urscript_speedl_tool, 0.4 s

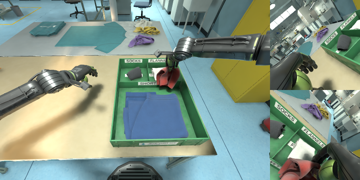R 196 424 515, 9 99 4, -1 -4 100, 4, tips 11 39 123, 21 57 125, 4 59 126, -13 53 123, -28 53 109. L -223 423 419, 8 94 33, -24 34 -91, 50, tips 15 -15 125, 21 -79 125, 4 -80 126, -13 -80 121, -27 -82 109. Base. Head 0 50. Camera 1381, 0 77 64, 100 0 0

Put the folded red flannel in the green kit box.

speedl(in_tool([0.006, 0.083, 0.041, 0.02, -0.02, -0.01]), a=5) # right
rq_move(255) # right
set_thumb([0.000, 0.000, 0.000]) # right
set_index([0.000, 0.000, 0.000]) # right
set_middle([0.000, 0.000, 0.000]) # right
set_ring([0.000, 0.000, 0.000]) # right
set_little([0.000, 0.000, 0.000]) # right
speedl(in_tool([0.000, 0.000, 0.000, 0.00, 0.00, 0.00]), a=5) # left
rq_move(123) # left
set_thumb([0.000, 0.000, 0.000]) # left
set_index([0.000, 0.000, 0.000]) # left
set_middle([0.000, 0.000, 0.000]) # left
set_ring([0.000, 0.000, 0.000]) # left
set_little([0.000, 0.000, 0.000]) # left
set_base([0.000, 0.000, 0.000])
set_head([0.00, 0.00])
